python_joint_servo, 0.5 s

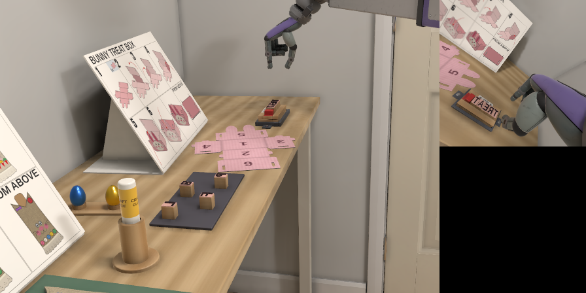R joints 32 93 291 28 -69 -52, 806 -364 153, -1 0 -100, 96 26 -1, 17, tips 15 22 122, 15 72 123, 6 36 87, -8 31 78, -18 32 70. Torso joints 613. Base. Camera 110 986 418, 53 -79 -31, -84 -54 -6
arm.servo_j([0.559, 1.625, 0.291, 0.494, -1.205, -0.904])
arm.gripper.move(0.017)
arm.move_thumb(0.015, 0.022, 0.122)
arm.move_index(0.015, 0.072, 0.123)
arm.move_middle(0.006, 0.036, 0.087)
arm.move_ring(-0.008, 0.031, 0.078)
arm.move_little(-0.018, 0.032, 0.070)
torso.move(0.613)
base.move(0.000, 0.000, 0.000)

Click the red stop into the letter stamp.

arm.servo_j([0.567, 1.628, 0.300, 0.496, -1.208, -0.911])
arm.move_middle(0.006, 0.036, 0.086)
arm.move_ring(-0.008, 0.031, 0.077)
arm.move_little(-0.018, 0.032, 0.071)
